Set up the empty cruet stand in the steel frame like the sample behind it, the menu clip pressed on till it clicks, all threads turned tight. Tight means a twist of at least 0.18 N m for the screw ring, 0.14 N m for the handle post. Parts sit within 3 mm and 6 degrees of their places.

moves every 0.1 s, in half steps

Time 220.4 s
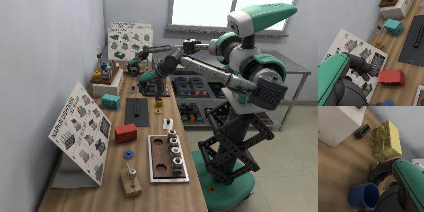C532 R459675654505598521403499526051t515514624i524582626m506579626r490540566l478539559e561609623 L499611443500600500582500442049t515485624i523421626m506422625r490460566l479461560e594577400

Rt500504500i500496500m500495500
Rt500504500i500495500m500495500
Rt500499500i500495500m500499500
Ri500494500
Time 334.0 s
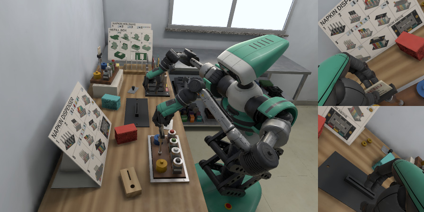C532 R499642518499600499401499487025t515527624i524567626m507567625r490540566l479539560e556620597 L513636428495600503599504512011t514466624i523439626m506439625r490458558l478459553e594629376

L500496500t501502500r500501506l500501504
L500484500r500500504l500500503
L502466500t500503500i501498500m500497500r500499503l500500502
L510446501t500508500i501492500m500492500r500500502e493466507
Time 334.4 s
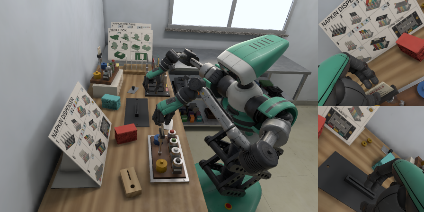C532 R499643518499600499401499487025t515527624i524567626m507567625r490540566l479539560e556620597 L513633428495600503599504512015t515468624i523438626m506438625r490459564l478460557e593627377

L521428503498500498500t500513500i500487500m500487500r500500502e495456507
L533410506497500496500t500515500i500485500m500485500l501500501e492446513
L543400506495500495500t500511500r500500501e492440517
L545404506495500495500e504430514
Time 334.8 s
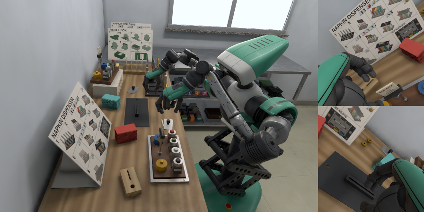C532 R499642518499600499401499487025t515527624i524567626m507567625r490540566l479539560e556620597 L519616428497600501599502512046t515483625i524422626m506422625r490459566l479460559e592617379

L539420505497500494500l500501501e517428508
L526444500e519442504
L516464500500500498500e517460504
Le506486501
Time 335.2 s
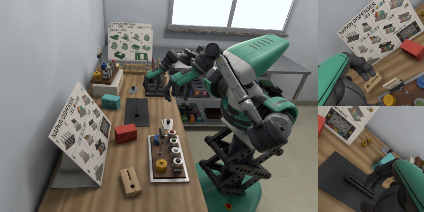C532 R499643518499600499401499487025t515527624i524567626m507567625r490540566l479539560e556620597 L525604429500600500599500512050t515486625i524421626m506421625r490459566l478461560e595605380

L502494500
hold
hold
hold
